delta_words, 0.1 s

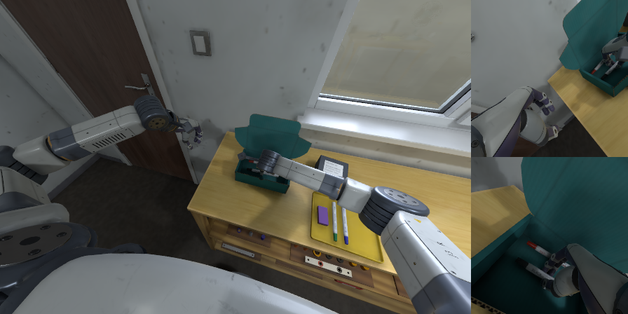R 130 610 444, -1 100 0, 30 0 95, 9, tips 15 33 125, 24 56 126, 6 57 125, -10 43 56, -22 42 51. L -167 439 455, 0 100 0, -45 0 -89, 26, tips 15 -26 124, 23 -67 125, 6 -68 125, -10 -40 66, -22 -39 59. Base. Camera 629, 0 75 66, 100 0 0

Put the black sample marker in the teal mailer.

R up 1 open 1t500498500i500502500m500502500r500500500l500500500 L right 0 close 1t500499500i500501500m500500500r500500500l500500500
